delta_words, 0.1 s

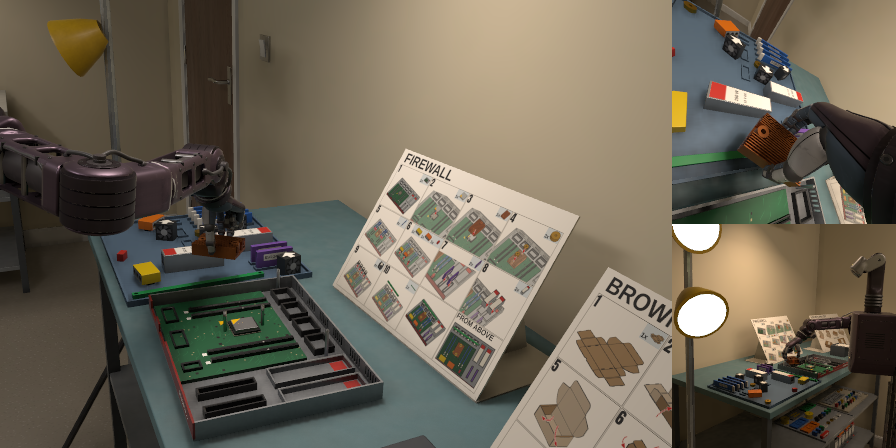R -200 459 1128, 0 100 0, 21 0 98, 51, tips 13 8 105, 20 72 105, 5 72 105, -8 36 47, -18 35 42. Base. Camera 554, 1 34 94, 100 -4 0

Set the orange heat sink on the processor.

R right 14 up 1 near 37 ccw 7 close 15t500519497i499491499m500490498r500501500l500500500
